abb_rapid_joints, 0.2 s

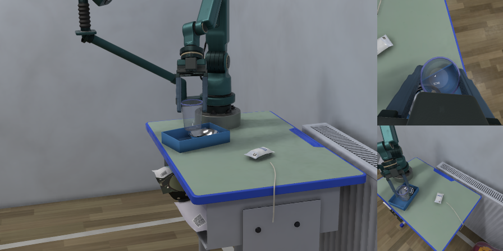R joints 31 -11 139 19 23 -28, 213 -138 121, 49 -15 -86, -30 -95 -1, 59. Camera 1719 -511 532, -93 22 -29, 24 97 -3
MoveAbsJ [30.8,-10.8,139.1,18.6,22.8,-28.2], vmax, fine, tool0;
g_MoveTo 59.1;

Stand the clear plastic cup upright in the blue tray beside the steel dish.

MoveAbsJ [45.8,-8.1,138.0,31.8,25.3,-51.7], vmax, fine, tool0;
g_MoveTo 53.7;
